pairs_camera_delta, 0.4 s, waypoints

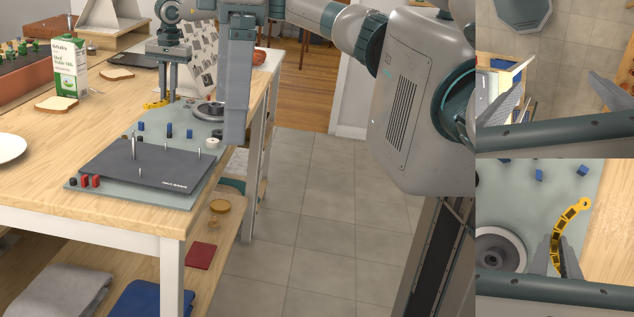R -213 -186 1427, -8 89 45, -97 -17 16, 18. L -11 -59 582, -7 89 45, 9 46 -89, 128. Base. Camera 565, 7 -89 -45

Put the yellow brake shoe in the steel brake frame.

R: position x=+25 y=+35 z=-158 rotation rx=+0.0 ry=+1.0 rz=+0.0 grip=-18 | L: position x=+0 y=+0 z=+0 rotation rx=+0.1 ry=+0.0 rz=+0.0
